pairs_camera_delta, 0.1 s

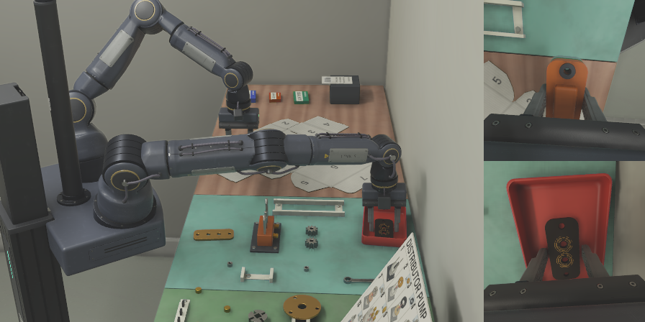R 377 174 1933, 8 90 44, 98 0 -18, 54. L -5 -36 2108, 3 89 45, -99 -2 10, 48. Base. Camera 1911, -3 -89 -45

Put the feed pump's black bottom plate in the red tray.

R: position x=+0 y=+0 z=+0 grip=+9 | L: position x=+0 y=-1 z=-1 grip=-10 | base forward=+0 left=+0 turn_left=+0.0
